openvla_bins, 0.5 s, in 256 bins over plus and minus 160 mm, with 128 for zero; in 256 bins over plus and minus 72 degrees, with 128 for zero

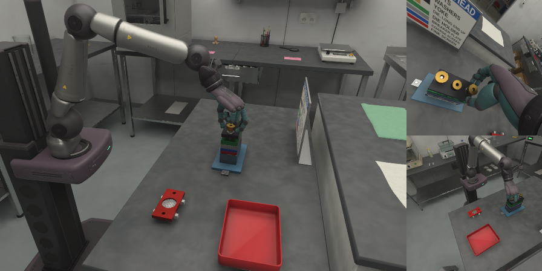R 88 -31 922, -3 87 50, 92 22 -33, 37, tips 15 21 125, 23 73 126, 6 73 125, -10 40 66, -22 39 60. Base. Camera 573, 1 -87 -49

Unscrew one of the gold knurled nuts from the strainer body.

128 128 128 127 164 148 98 128 128 128 128 128 128 128 128 128 128 128 128 128 128 128 128 128 128
